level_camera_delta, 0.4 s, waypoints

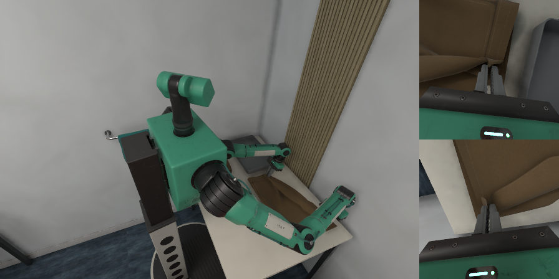R 620 1036 602, -4 100 -1, -35 0 94, 3. L 374 1039 936, -35 93 -15, -36 1 93, 7. Base. Camera 1080, -2 62 79, 100 2 0

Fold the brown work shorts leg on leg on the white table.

R474477491501500494497 L484487494503500493499 B500500500
